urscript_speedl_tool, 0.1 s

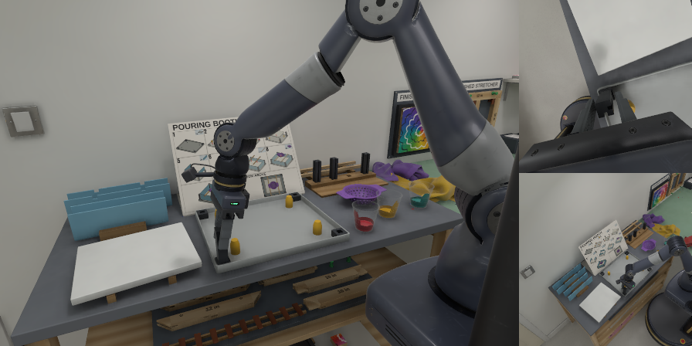R -98 366 600, -20 98 -8, -34 0 94, 38. Base. Camera 443, -1 34 94, 100 4 0

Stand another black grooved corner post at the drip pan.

speedl(in_tool([-0.006, 0.009, -0.138, -0.02, -0.01, 0.08]), a=5)
rq_move(167)
set_base([0.000, 0.000, 0.00])
